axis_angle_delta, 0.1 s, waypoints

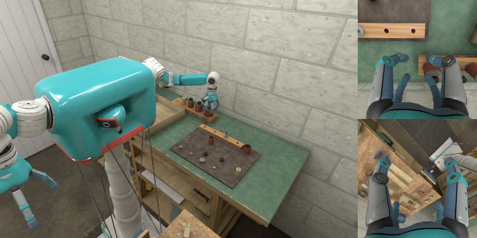R 298 -379 454, 1 -9 -100, 2 100 -9, 126, tips 0 -73 123, 72 0 123, 0 72 123, -72 0 123. L 127 665 136, 0 0 -100, -71 -71 0, 51, tips 0 32 123, 32 0 123, 0 -32 124, -32 0 123. Base. Camera 775 -360 901, -55 61 -58, 75 66 -1

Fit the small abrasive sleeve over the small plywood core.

right position: 0.0 0.0 0.0; rotation: 0.79 0.60 0.14 0.6
left position: 5.2 -1.3 0.1; rotation: -0.58 -0.81 0.07 0.3; gripper: 5.1; thumb: 0.0 0.0 0.0; index: 0.0 0.0 0.0; middle: 0.0 0.0 0.0; ring: 0.0 0.0 0.1
base: 0.1 0.0 0.0
